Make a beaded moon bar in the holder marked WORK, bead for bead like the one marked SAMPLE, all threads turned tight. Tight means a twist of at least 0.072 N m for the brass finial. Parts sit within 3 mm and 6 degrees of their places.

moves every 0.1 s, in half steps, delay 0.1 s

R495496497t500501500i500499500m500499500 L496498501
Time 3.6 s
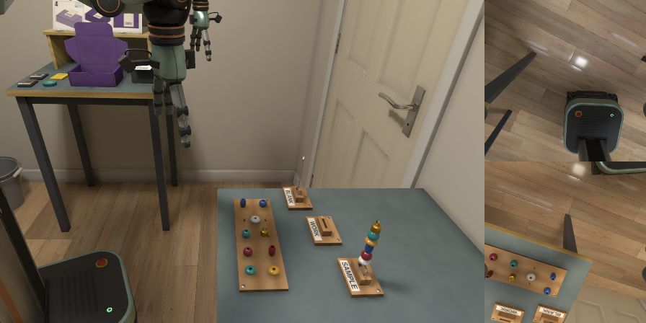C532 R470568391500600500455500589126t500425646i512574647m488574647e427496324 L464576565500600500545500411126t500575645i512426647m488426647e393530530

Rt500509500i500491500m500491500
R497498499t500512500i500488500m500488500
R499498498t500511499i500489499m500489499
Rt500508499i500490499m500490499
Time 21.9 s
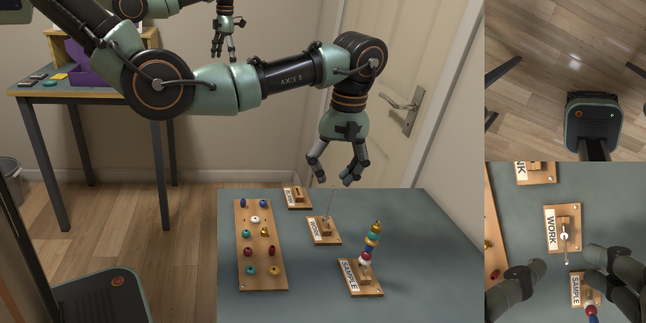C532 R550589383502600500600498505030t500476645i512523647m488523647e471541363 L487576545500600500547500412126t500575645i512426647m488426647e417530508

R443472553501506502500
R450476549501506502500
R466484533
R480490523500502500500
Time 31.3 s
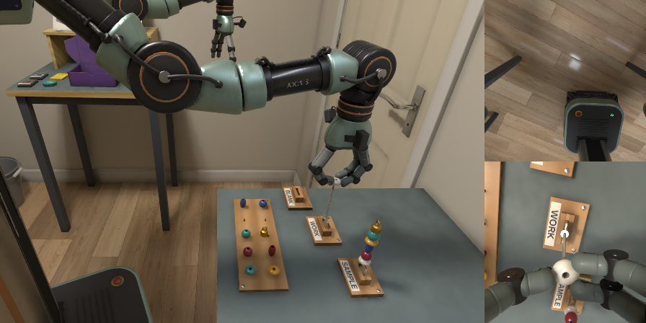C532 R551594381499600500595501531011t500484629i512513631m488511631e473538364 L486576545500600500547500412126t500575645i512426647m488426647e417530508

R494504502
R496506501
R497506499
R497506499
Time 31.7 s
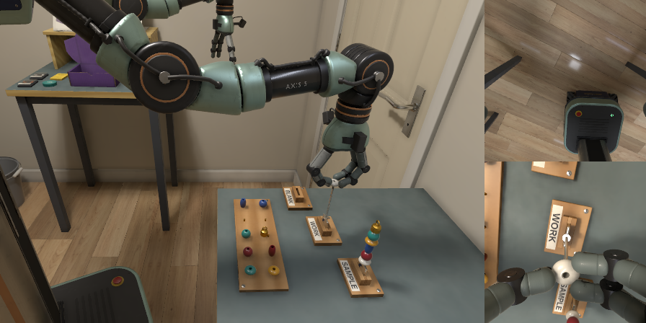C532 R551595381498600500595502531011t500484629i512513631m488511631e473539365 L486576545500600500547500412126t500575645i512426647m488426647e417530508

R498506501500500500500
R496504501
R496500501
hold
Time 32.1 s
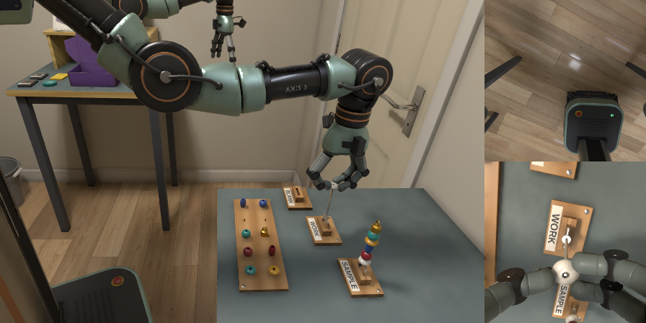C532 R551597381498600500595502531011t500484629i512513631m488511631e473539365 L486576545500600500547500412126t500575645i512426647m488426647e417530508

hold
R496510499
R496526499
R496548501
R498562501
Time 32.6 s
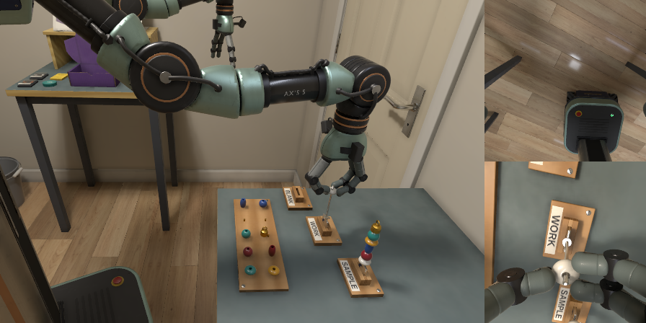C532 R551601381498600500595502531011t500484629i512513631m488511631e473539366 L486576545500600500547500412126t500575645i512426647m488426647e417530508

R498562501
R497550499t500503498m500499499
R496536501
R496520499t500503499i500497499
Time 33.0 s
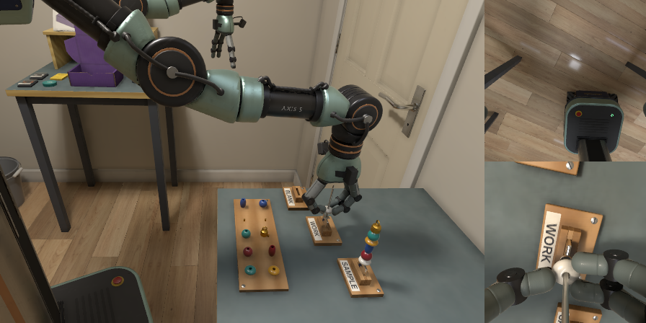C532 R551614381498600500595502531011t500484629i512513631m488511631e474538369 L487576545500600500547500412126t500575645i512426647m488426647e417530508

R496506499t500501500i500499500m500499500
Rt500499500i500501500m500501500
Rt500497500i500502500m500502500
Rt500496500i500503500m500504500
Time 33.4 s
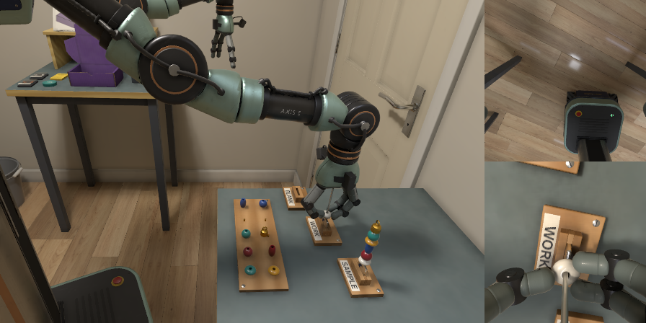C532 R551616381498600500595502531012t500483629i512514632m488511631e475537370 L486576545500600500547500412126t500575645i512426647m488426647e416530508

hold
Rt500501500i500502499m500504500
hold
hold
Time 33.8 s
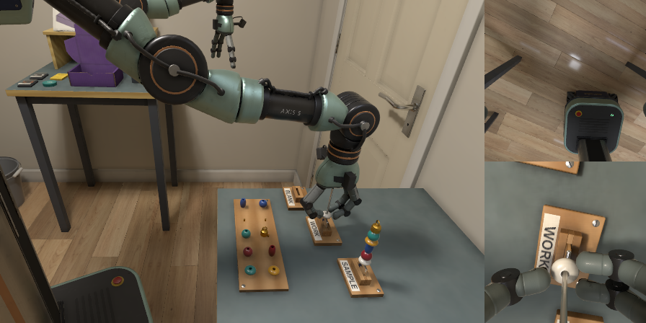C532 R551616381498600500595502531018t500481629i512516631m488516631e475537370 L486576545500600500547500412126t500575645i512426647m488426647e417530508

hold
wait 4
R496482499t500495500i500504500m500504500
R496464499
R496434499
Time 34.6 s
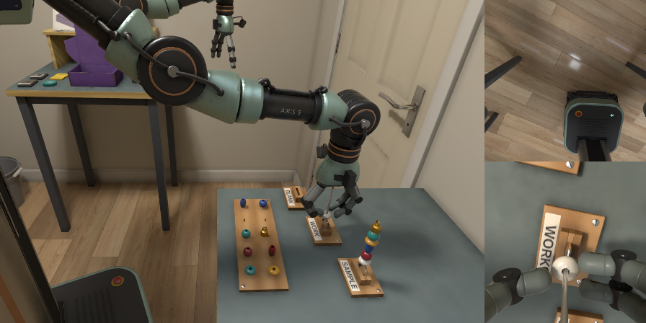C532 R551614381498600500595502531021t500480629i512518631m488518631e474538370 L486576545500600500547500412126t500575645i512426647m488426647e417530508

R496412499
R496406499i500501500m500501500
R491414497
R474440489501492502500
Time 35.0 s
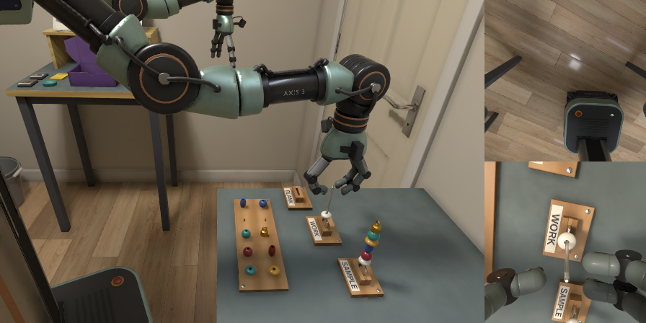C532 R550597381499600500595501531026t500477629i512521631m488521631e473539365 L486576545500600500547500412126t500575645i512426647m488426647e417530508

R451468477501484502500
R421496462500474500500
R402518453500468500500
R397546450500464500500
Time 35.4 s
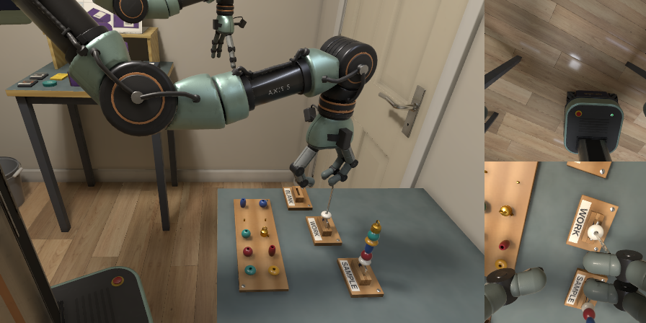C532 R536593374499600499589501546027t500477629i512521631m488521631e461546349 L487576545500600500547500411126t500575645i512426647m488426647e417530508

R402566453502464499500
R407578455502464499500
R415574461502466499500
R427562468501470502500
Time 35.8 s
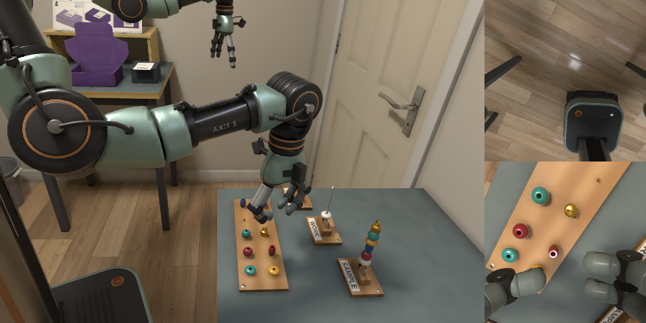C532 R519606366500600499576500565027t500477629i512521631m488521631e449548335 L486576545500600500547500412126t500575645i512426647m488426647e417530508

R442548474501476502500
R457534482500484500500
R474518489502490499500
R488506495
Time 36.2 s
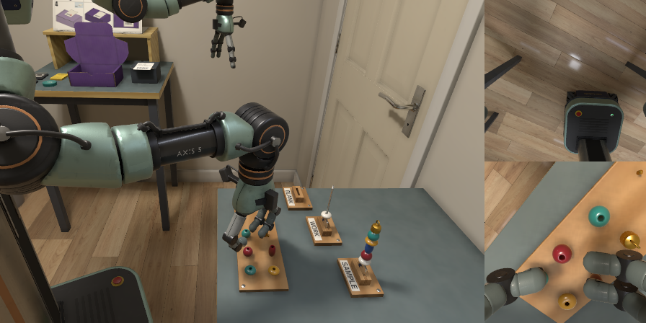C532 R508616361500600500565500576027t500477629i512521631m488521631e438547325 L486576545500600500547500412126t500575645i512426647m488426647e417530508

R495500497
hold
hold
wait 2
R498510501497500499500
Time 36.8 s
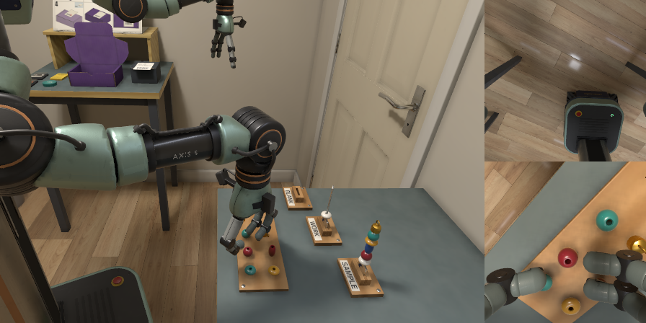C532 R508616361499600501564500577027t500477629i512521631m488521631e437547325 L486576545500600500547500412126t500575645i512426647m488426647e417530508

R500522500
R501534502
R500536500
R498530501
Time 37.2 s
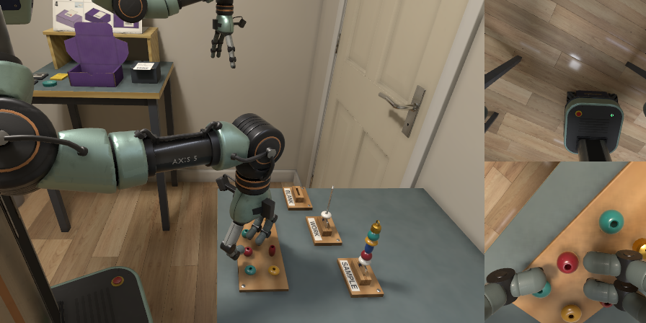C532 R508620361500600499564501577027t500477629i512521631m488521631e437549328 L486576545500600500547500411126t500575645i512426647m488426647e417530508

R498516501
R496506499
hold
R497498499
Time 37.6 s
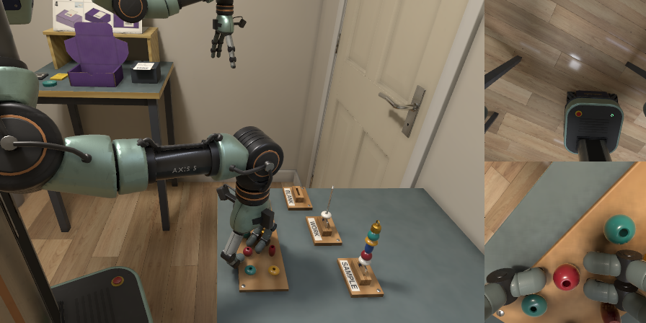C532 R508625361500600499564501577027t500477629i512521631m488521631e436551330 L486576545500600500547500411126t500575645i512426647m488426647e417530508

R498498501t500505500i500496500m500496500
Rt500506500i500495500m500495500
Ri500495500m500495500
Rt500503500i500495500m500495500
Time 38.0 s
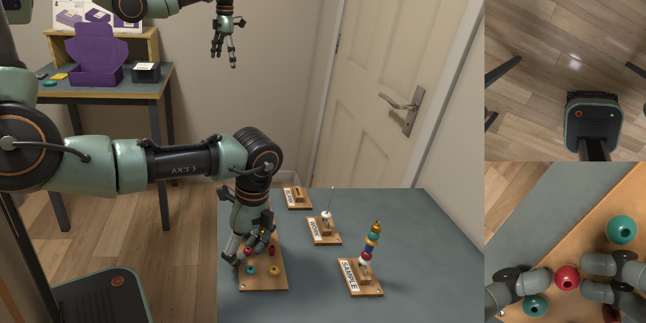C532 R508625361500600499564501577019t500482629i512517631m488517631e436551330 L486576545500600500547500412126t500575645i512426647m488426647e417530508

Rt500502500i500495500m500495500
Rt500502500i500495500m500495500
Rt500498500i500495500m500499500
Rt500500499i500499499m500499499
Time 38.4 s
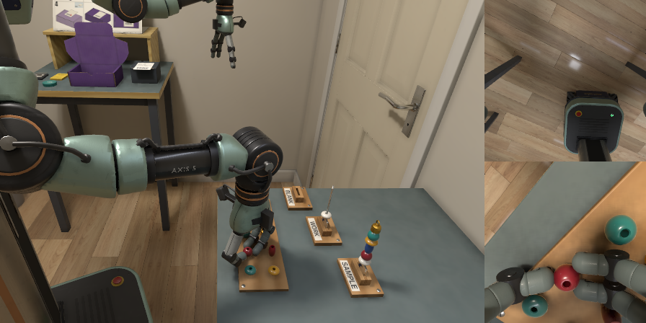C532 R508625361500600499564500577012t500483630i512513631m488513631e436551330 L486576545500600500547500412126t500575645i512426647m488426647e417530508

Rt500503498i500499498m500498498
Rt500505498i500499498m500497498
Rt500503499m500498499
Rt500503499i500497499m500497499
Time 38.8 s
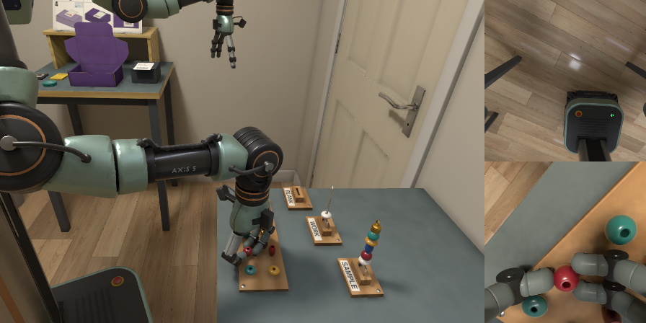C532 R508625361500600499564501577012t500484629i512513630m488513630e436551330 L486576545500600500547500412126t500575645i512426647m488426647e417530508

Rt500503499
hold
Rt500504498
Ri500497499m500496499
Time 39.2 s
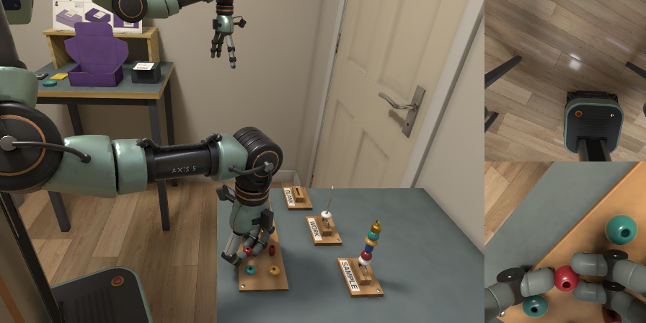C532 R508625361500600499564501577011t500484629i512512630m488512630e436551330 L486576545500600500547500412126t500575645i512426647m488426647e417530508

hold
R498498501
R500498500
hold
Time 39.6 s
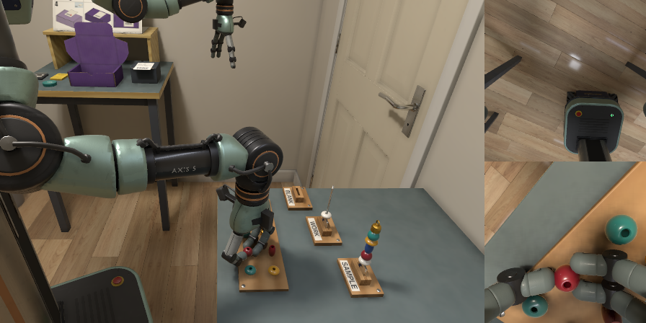C532 R508625361500600499564501577011t500484629i512512630m488512631e436551330 L486576545500600500547500412126t500575645i512426647m488426647e417530508

R498498501
hold
hold
R498490501
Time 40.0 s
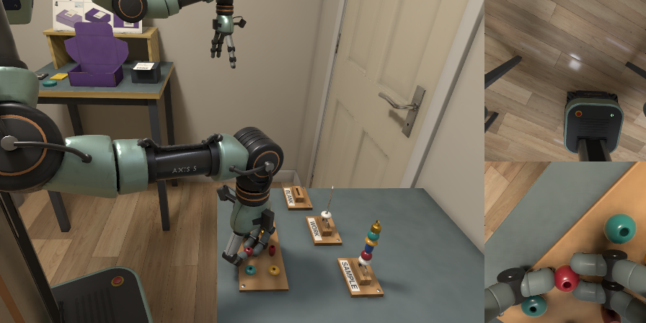C532 R508625361500600499564500577011t500484629i512512630m488512631e436551330 L486576545500600500547500412126t500575645i512426647m488426647e417530508

R498478501
R498460501
R503446503
R523436514
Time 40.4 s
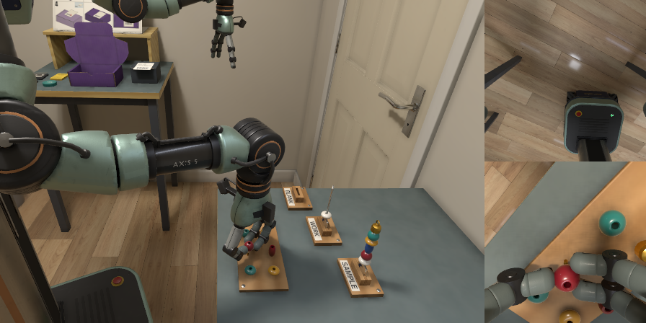C532 R509618361500600499564500577011t500484629i512512630m488512631e437549327 L486576545500600500547500412126t500575645i512426647m488426647e417530508

R549430523
R571426535
R586422541
R591422545
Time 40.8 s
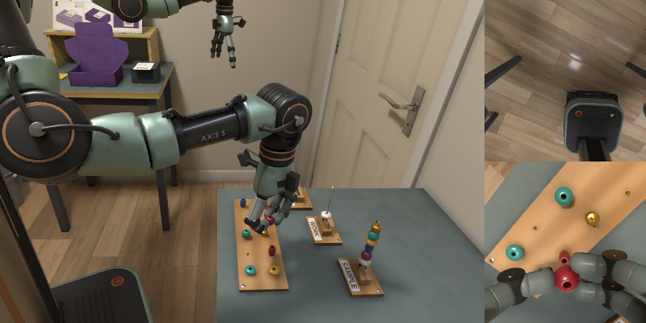C532 R523604367500600500564500577011t500484629i512512630m488512631e449548336 L486576545500600500547500412126t500575645i512426647m488426647e417530508

R591426543t500504499i500497499m500495498
R586444542
R581464540
R574482536
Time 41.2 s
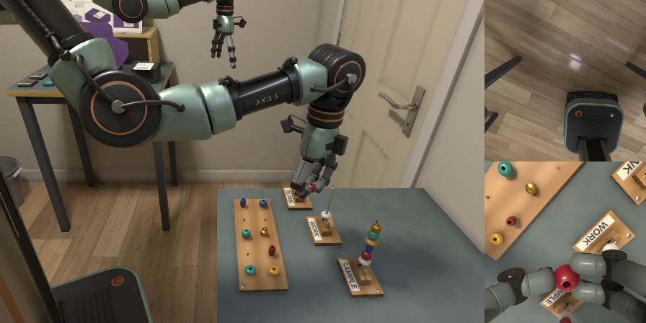C532 R539593374499600500564501577010t500484629i512512630m488512631e462546349 L487576545500600500547500411126t500575645i512426647m488426647e417530508

R564494531m500496497
R546500521t500505498
R528500515i500496498m500495497
R508500506t500504498i500497499m500496498
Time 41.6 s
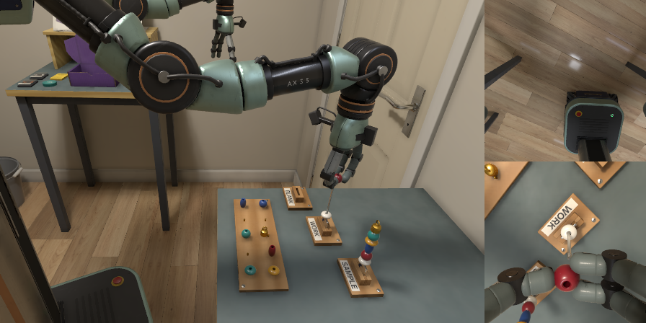C532 R552592380499600500564501577010t500485629i512511630m488512630e473538363 L487576545500600500547500411126t500575645i512426647m488426647e417530508

R500498500t500503499i500498499
hold
R497498499499500498500
R496498501m500497498
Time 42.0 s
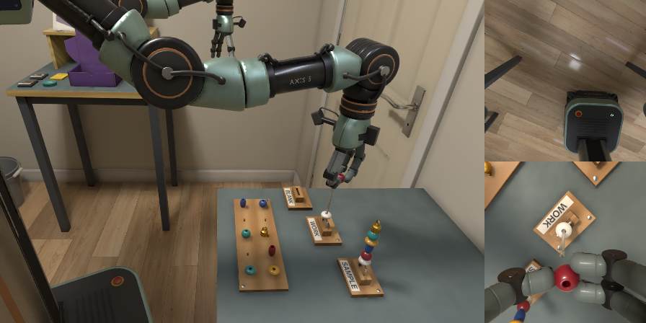C532 R553593380500600499564500577010t500485630i512512631m488512630e474537365 L486576545500600500547500411126t500575645i512426647m488426647e416530508

R492500502
R490502501502500499500
R488506502
R488506502
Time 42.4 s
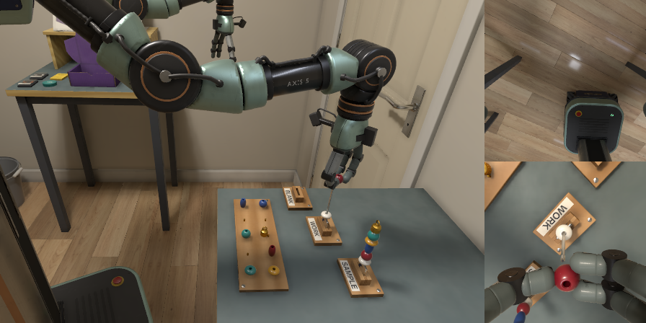C532 R552594381500600500564500577010t500485630i512512631m488512630e473539364 L486576545500600500547500412126t500575645i512426647m488426647e417530508

R488506502
R492504500
R496504501
R498506501
